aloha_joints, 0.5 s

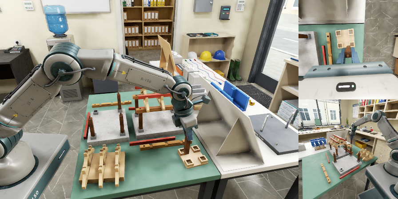R joints -5 42 11 72 -7 52 -4, 722 134 151, 25 9 -97, 33 -94 0, 17. Torso joints 525. Base. Camera 606 -452 637, -6 87 -49, 100 7 0
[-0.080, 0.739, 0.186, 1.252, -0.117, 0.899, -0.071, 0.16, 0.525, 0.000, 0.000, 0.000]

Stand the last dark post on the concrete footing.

[-0.104, 0.397, 0.194, 1.797, -0.096, 0.702, 0.022, 0.00, 0.525, 0.000, 0.000, 0.000]
